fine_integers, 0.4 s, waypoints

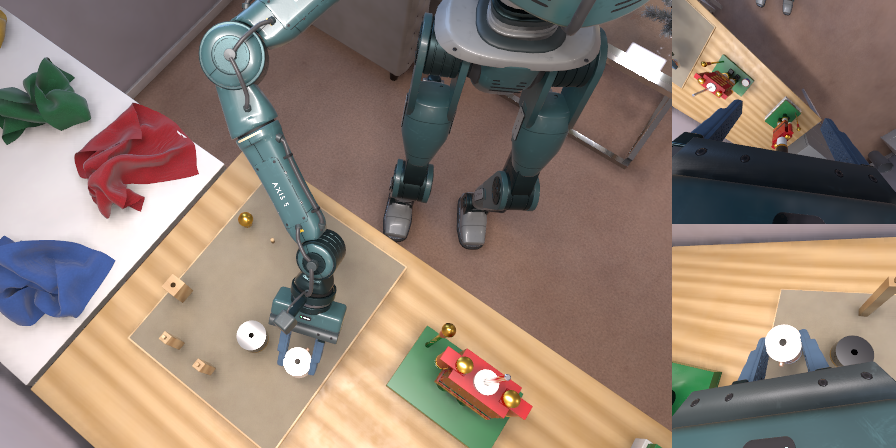R 607 -340 855, 69 -13 -71, -18 -98 0, 42. L 513 205 1315, 0 0 -100, 0 100 0, 110. Base. Camera 686 -264 1767, -34 -4 -94, -11 99 0
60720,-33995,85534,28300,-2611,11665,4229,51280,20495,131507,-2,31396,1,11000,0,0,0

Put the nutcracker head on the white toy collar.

57238,-23273,97663,28302,-2615,11659,3524,51263,20493,131513,-3,31394,-1,11000,-9,1,0
